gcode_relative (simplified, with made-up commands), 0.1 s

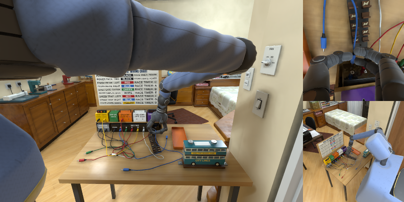R 753 -482 28, 12 20 -97, 2 98 20, 2, tips 0 -14 159, 15 10 159, -15 13 161. Base. Camera -122 -425 556, 95 -4 -31, -5 -100 -2

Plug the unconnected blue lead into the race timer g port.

G91 G1 X4.4 Y0.0 Z-2.1 A0.1 B0.6 C0.2 S0.3
